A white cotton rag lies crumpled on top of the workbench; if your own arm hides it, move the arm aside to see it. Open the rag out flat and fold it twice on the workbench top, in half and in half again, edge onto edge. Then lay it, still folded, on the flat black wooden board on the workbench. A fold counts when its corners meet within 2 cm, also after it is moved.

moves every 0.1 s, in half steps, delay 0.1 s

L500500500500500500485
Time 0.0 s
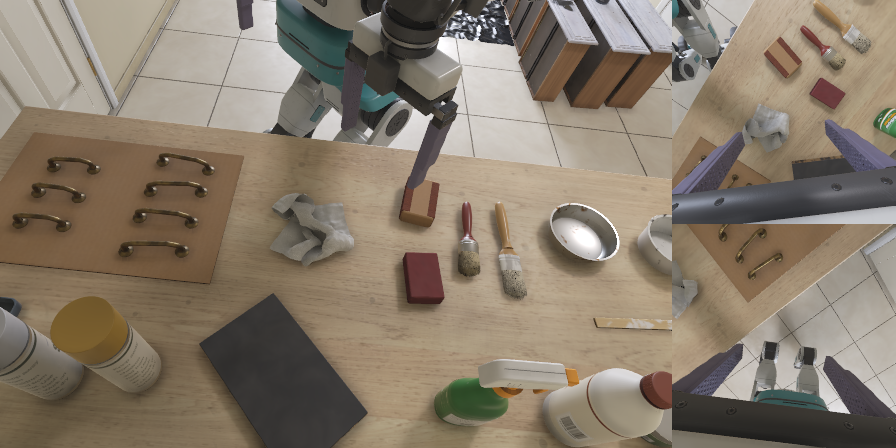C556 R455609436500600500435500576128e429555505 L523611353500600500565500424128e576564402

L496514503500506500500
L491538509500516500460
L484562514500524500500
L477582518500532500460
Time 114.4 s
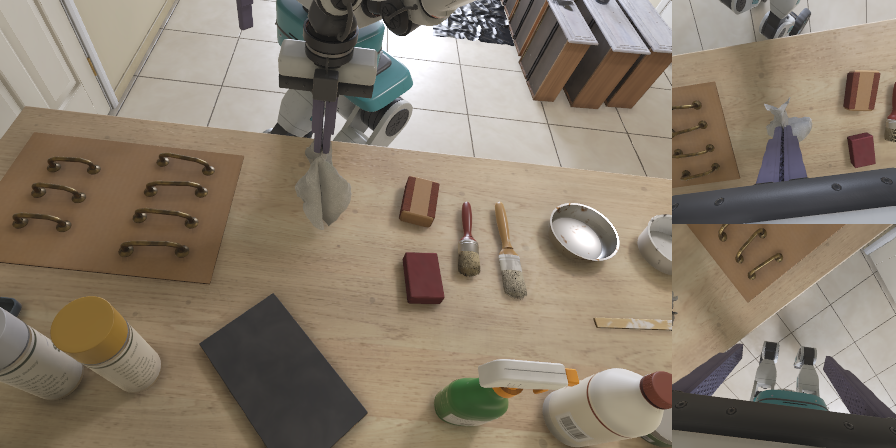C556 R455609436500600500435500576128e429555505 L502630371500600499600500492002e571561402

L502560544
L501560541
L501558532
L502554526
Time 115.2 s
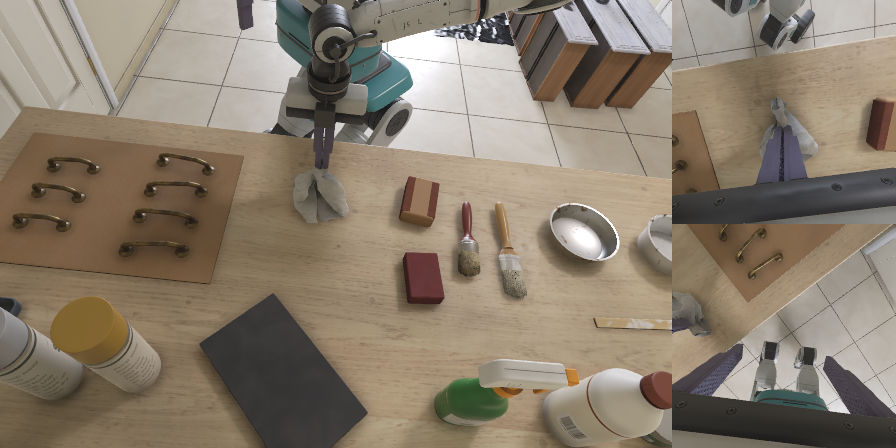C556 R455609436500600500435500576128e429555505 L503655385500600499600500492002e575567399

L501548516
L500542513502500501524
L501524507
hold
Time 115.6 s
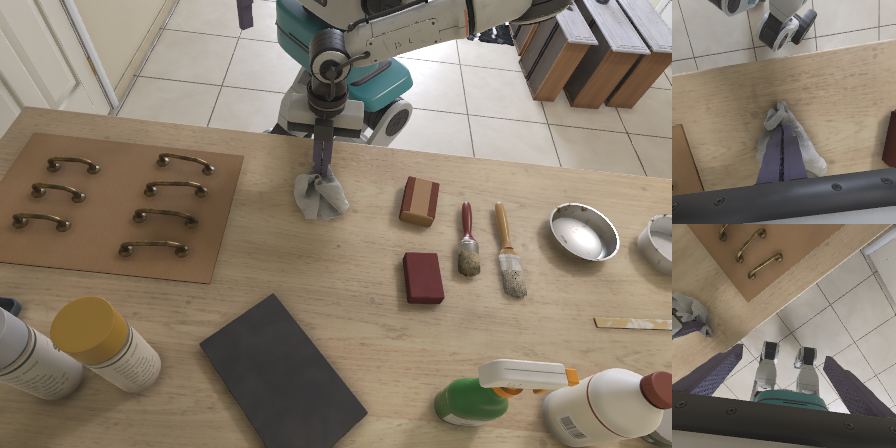C556 R455609436500600500435500576128e429555505 L504665388500600500600500492002e573569396

hold
hold
L500500500
hold
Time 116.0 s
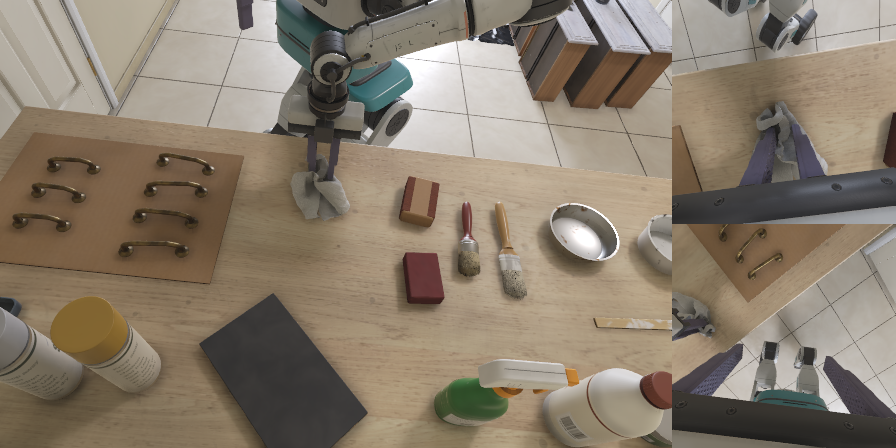C556 R455609436500600500435500576128e429555505 L504665388500600500600500492026e573569396

hold
L499474497
L498448490500500500525
L498438465
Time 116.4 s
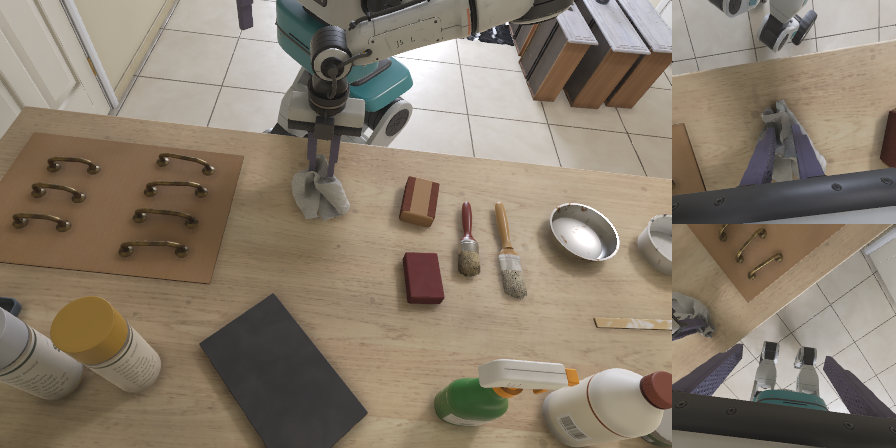C556 R455609436500600500435500576128e429555505 L503661388500600500600500492026e573569397

L496438437500500500540
L496440421500500500540
L495446419498500499540
L497458433498500499540
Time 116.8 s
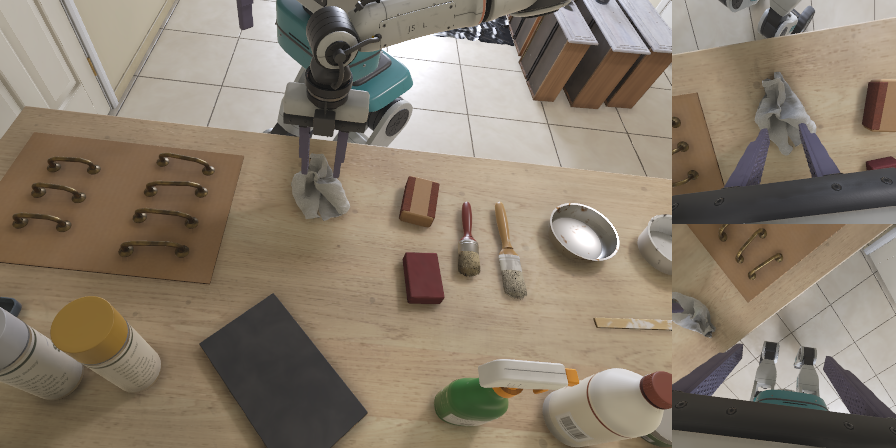C556 R455609436500600500435500576128e429555505 L502648374499600500600501492058e573567398

L497470453500500500524
L499484475
L500496491
L498500499498500499500
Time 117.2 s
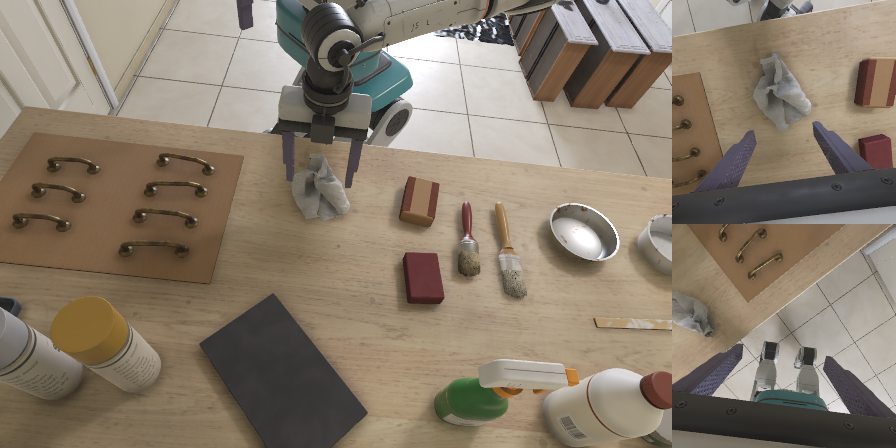C556 R455609436500600500435500576128e429555505 L502642365499600501600501492090e570566397

hold
hold
hold
L503506499500516500495
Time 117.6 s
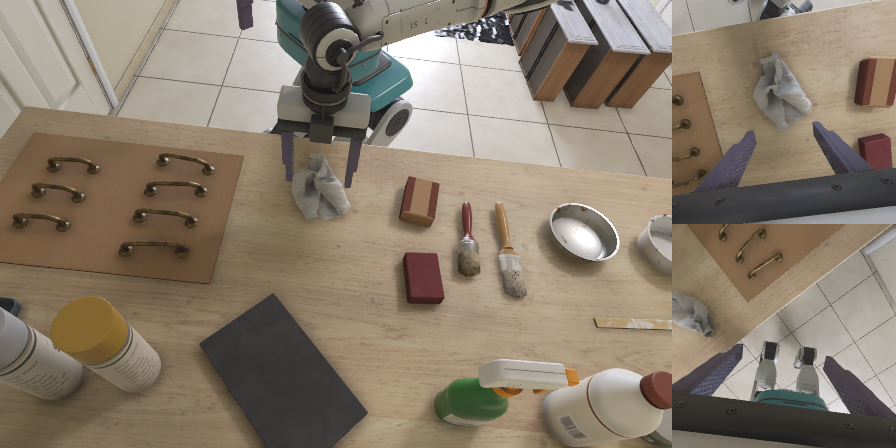C556 R455609436500600500435500576128e429555505 L502642365500600500600500492090e569566397

L505512498500536500500
L506520497500554500500
L508524497500566500495
L508524497500572500500
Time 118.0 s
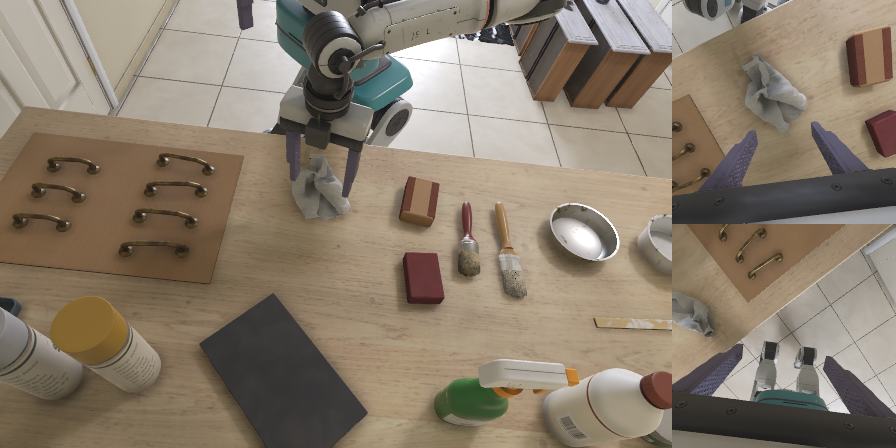C556 R455609436500600500435500576128e429555505 L503645365500600500592500462080e571569395

L508524497500572500495
L509524496500572500500
L509526496500572500495
L508526497500574500500
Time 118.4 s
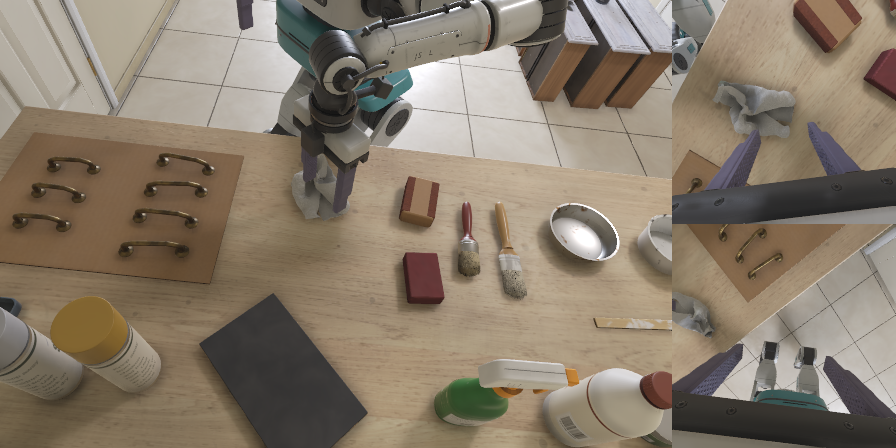C556 R455609436500600500435500576128e429555505 L505651364499600500558501419070e574575393

L508524497498574499495
L508524497498572499500
L508526497500568500495
L506532497500554500500
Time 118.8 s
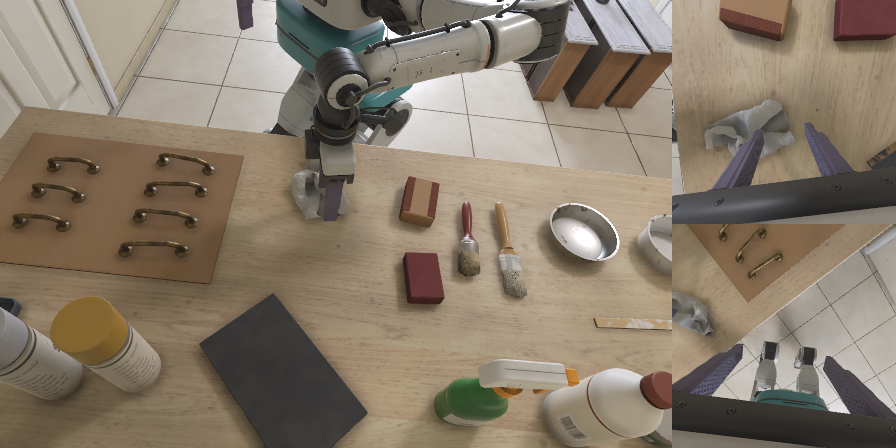C556 R455609436500600500435500576128e429555505 L507656363500600500507500400060e576581391

L505540498500536500495
L503542499
L500538500500504500495
L500530500
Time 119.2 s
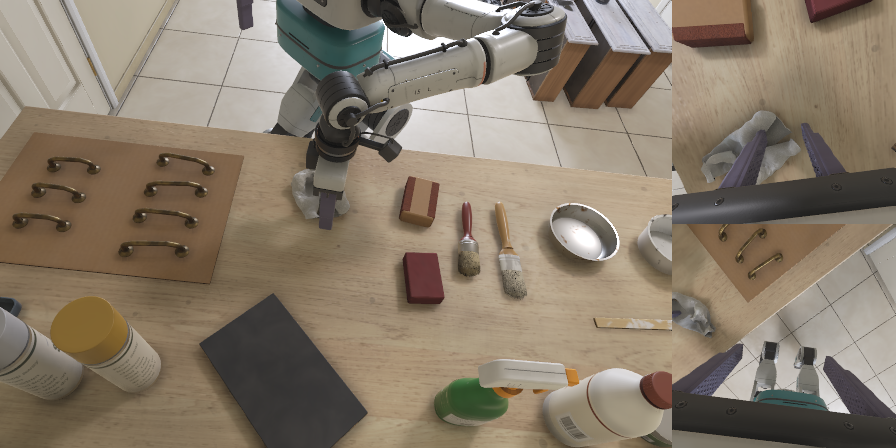C556 R455609436500600500435500576128e429555505 L507665363500600500484500401050e577585390

L500524500500500500495
L500514500
L500510500500498500495
hold
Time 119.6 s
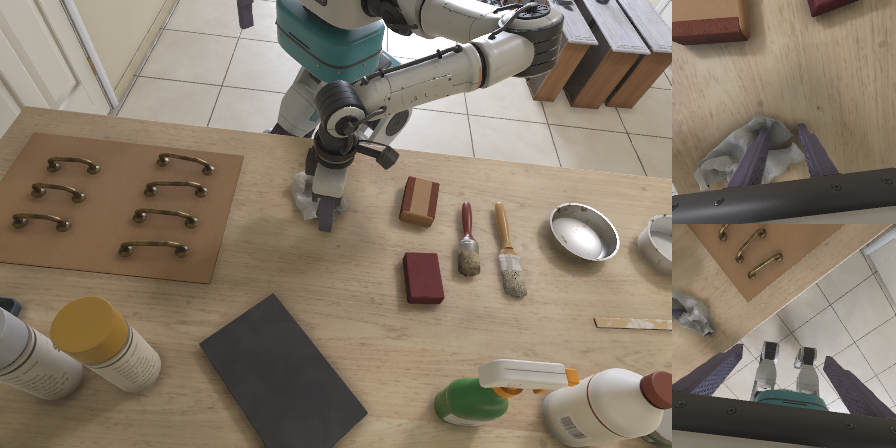C556 R455609436500600500435500576128e429555505 L507668363500600501484501401041e576586389

L501510498500500500495
hold
L502510496497500501495
hold
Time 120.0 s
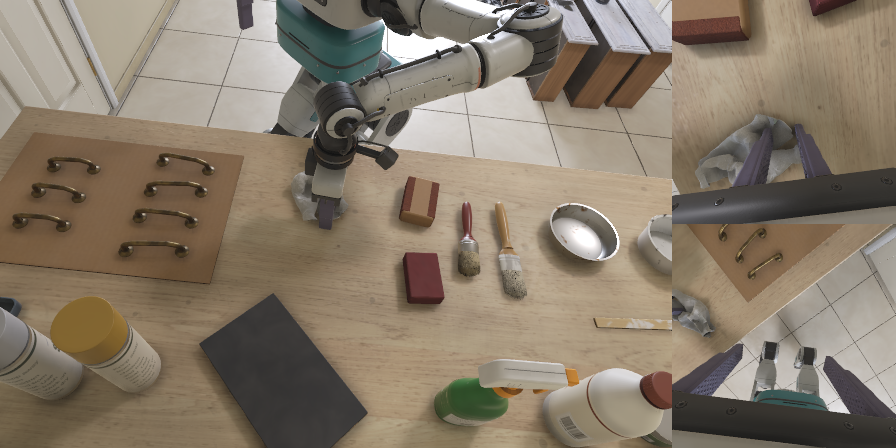C556 R455609436500600500435500576128e429555505 L507668364500600501483501401031e576585389

L502510496497498501495
hold
L502510496500500500495
hold
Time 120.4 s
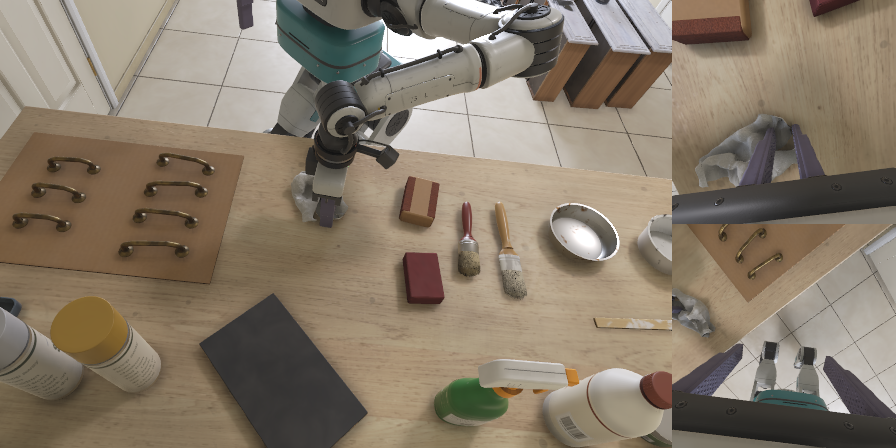C556 R455609436500600500435500576128e429555505 L507668363500600501484501401022e576586389

L501510498498498499497
hold
L502510496497500501495
hold
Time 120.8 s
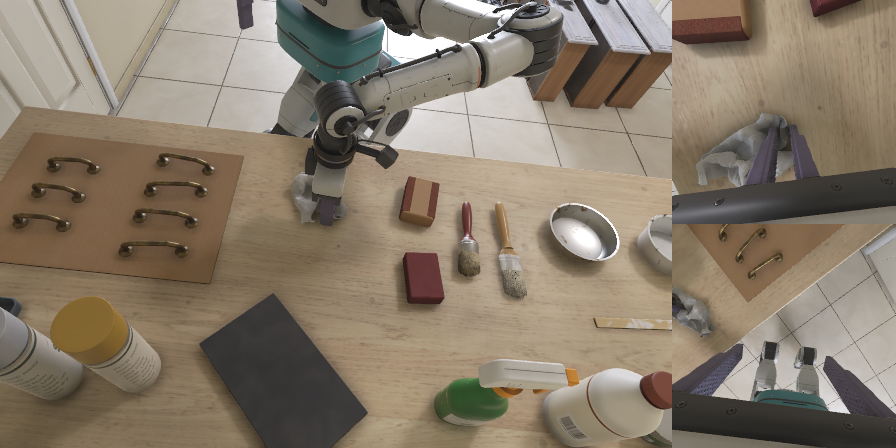C556 R455609436500600500435500576128e429555505 L507668364500600501484501401014e576585389

L501510498500500500497
hold
L502510496500500500497
hold
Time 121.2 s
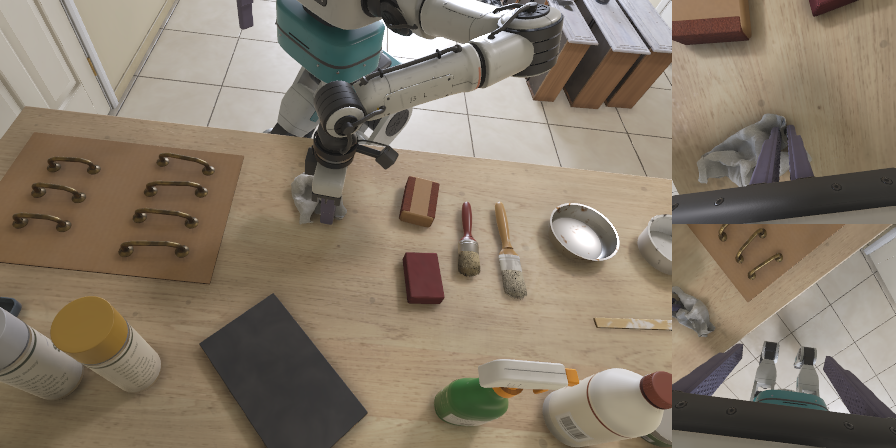C556 R455609436500600500435500576128e429555505 L507668364500600501483501401007e576585389

L501510498497498501497
hold
L501510498500500500500
hold
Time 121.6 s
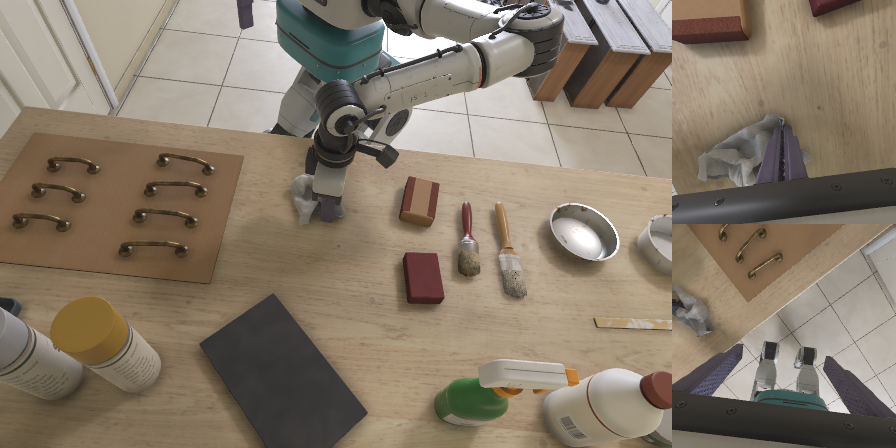C556 R455609436500600500435500576128e429555505 L507668363500600500484500401003e576586389

L501510498500500500497
hold
hold
L501486503500498500504
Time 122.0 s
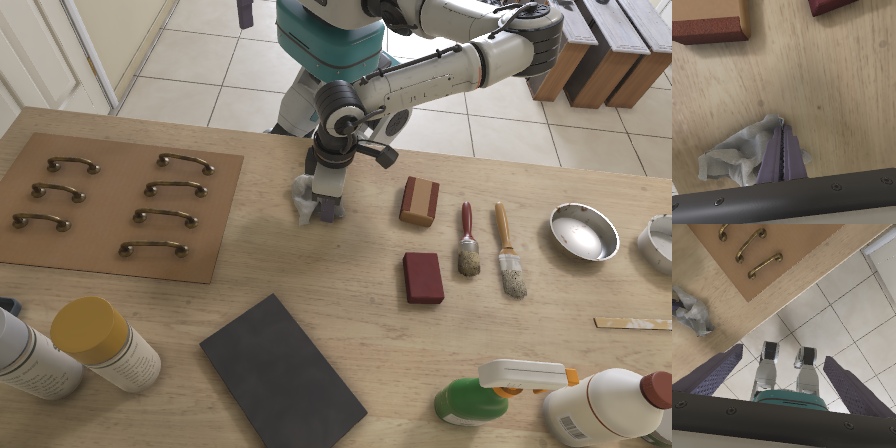C556 R455609436500600500435500576128e429555505 L507668363500600500483500401003e576585389

L499462506
L497440514
L497430519
L496428529
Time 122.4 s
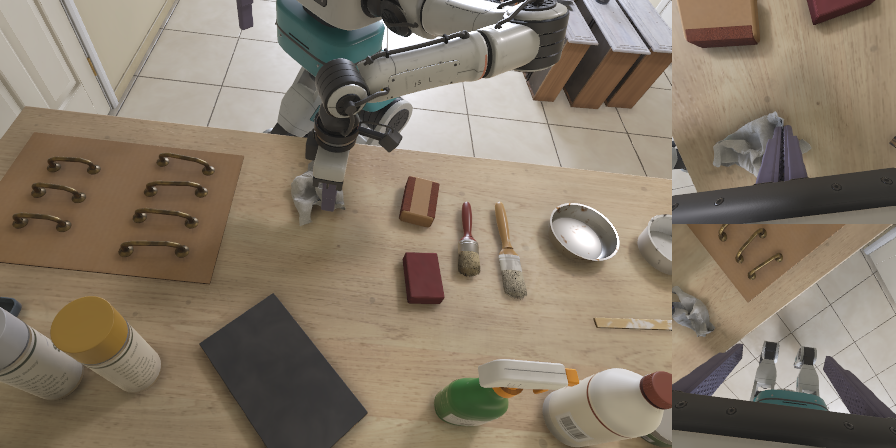C556 R455609436500600500435500576128e429555505 L507659366500600500484500401003e577584391

L496428543500498500500
L494426555500496500500
L495424563500494500500
L495426565503494499500
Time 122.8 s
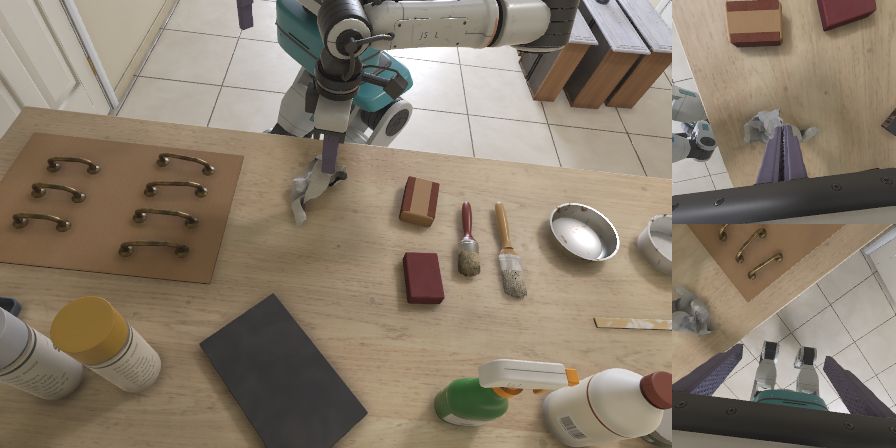C556 R455609436500600500435500576128e429555505 L506642376500600499486499401003e579579394

L494426564503496499500
L494426564503496499500
L495428567500494500500
L496442577500494500500
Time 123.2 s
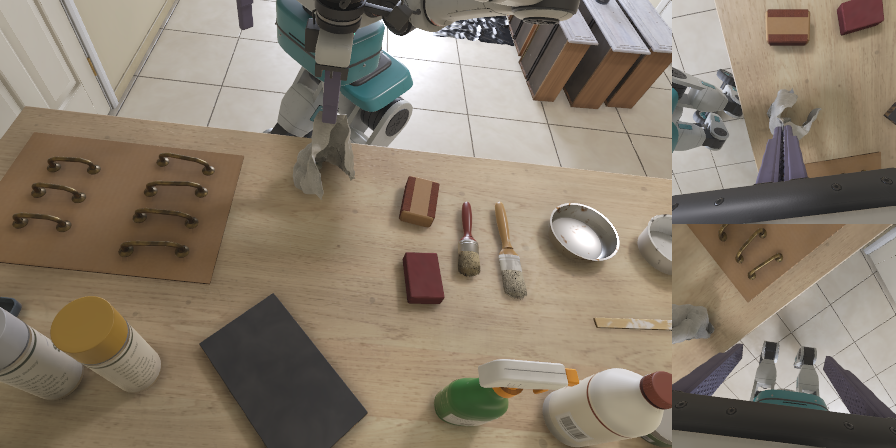C556 R455609436500600500435500576128e429555505 L505625390500600500490500400003e579570399

L498460587503496499500
L500490590
L501518593
L503538589
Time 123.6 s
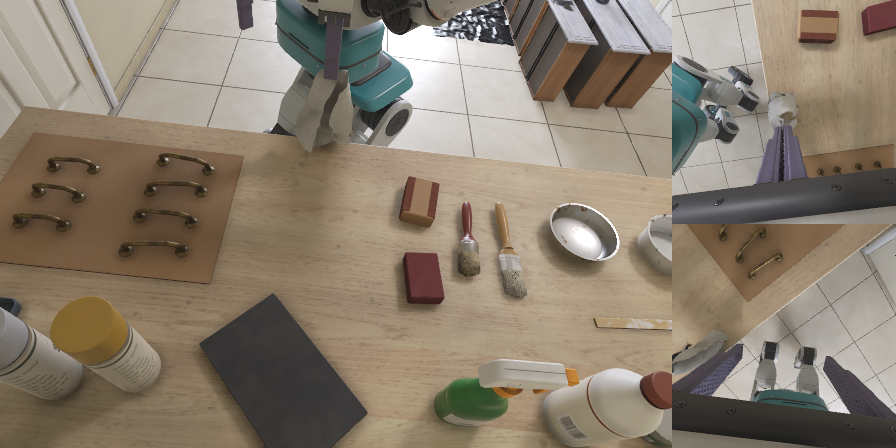C556 R455609436500600500435500576128e429555505 L505619409500600499493499400003e579563405

L504552579
L504574554506500497500
L500592527511500492500
L498600508512500490500
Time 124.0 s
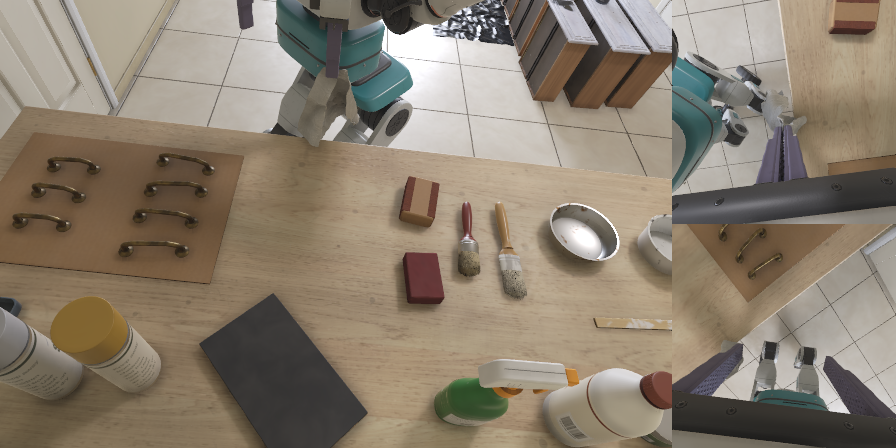C556 R455609436500600500435500576128e429555505 L506633424503600501493502400003e578560407

L499600502509500491500
L500598500508500493500
L500592500505500494500
L500574500505500494500
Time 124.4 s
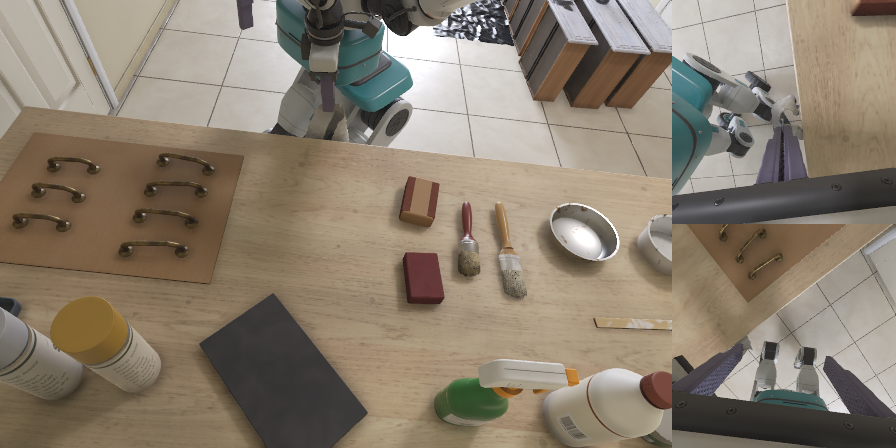C556 R455609436500600500435500576128e429555505 L506655424511599509493510401003e568561400

L500552500505500496500
L500528500
hold
hold
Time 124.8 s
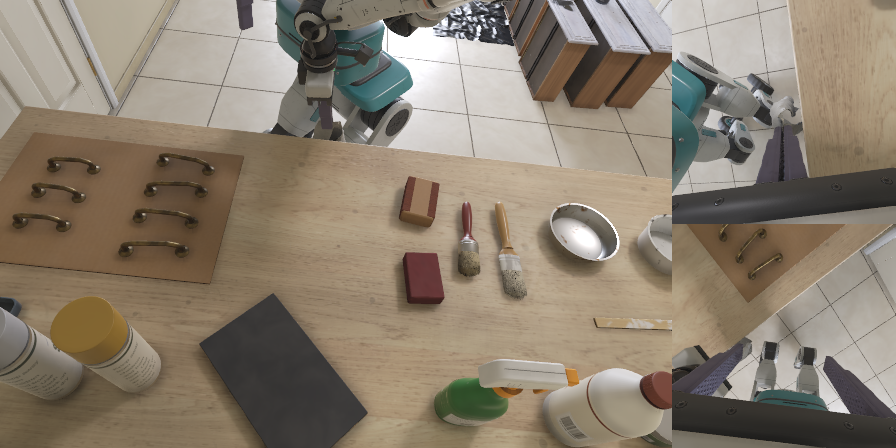C556 R455609436500600500435500576128e429555505 L506665424514598511494512401003e560562396

hold
hold
hold
hold
